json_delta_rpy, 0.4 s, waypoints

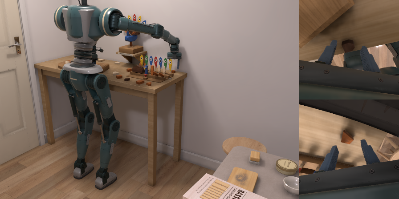R 575 -395 47, 0 0 -100, 49 -87 0, 53. L 186 113 51, 0 0 -100, -47 -88 0, 55. Base. Camera -1442 -1465 643, 78 51 -36, 54 -84 0

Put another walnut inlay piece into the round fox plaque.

{"right": {"position": {"x": -0.2, "y": 0.0, "z": 0.4}}, "left": {"position": {"x": -2.2, "y": 1.4, "z": -30.0}, "rotation": {"roll": -0.2, "pitch": 0.0, "yaw": 0.5}}, "base": {"forward": 0.1, "left": 0.1, "turn_left": 0.0}}
